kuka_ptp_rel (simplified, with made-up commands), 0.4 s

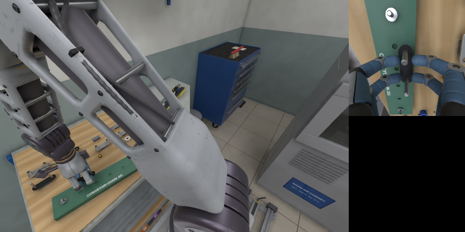R joints -21 32 123 -1 24 32, 678 163 62, 1 0 -100, 98 -17 1, 18, tips 18 -18 130, 18 16 130, -18 16 130, -18 -18 131. Torso joints 464. Base. Camera 242 127 604, 51 -57 -65, -74 -67 0

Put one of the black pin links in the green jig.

PTP_REL {A1 -0.60, A2 0.32, A3 0.83, A4 0.75, A5 -1.03, A6 1.01}
GRIP(3.8)
